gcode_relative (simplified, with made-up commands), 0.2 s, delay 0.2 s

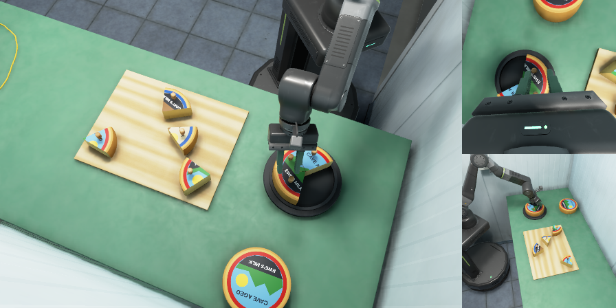R 500 -429 951, 44 -19 -88, -39 -92 0, 32. Camera 744 -684 1826, -35 14 -92, 38 92 0

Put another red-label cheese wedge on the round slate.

G91 G1 X-30.3 Y-37.6 Z0.9 A-0.2 B-0.5 C-4.6 S32.2
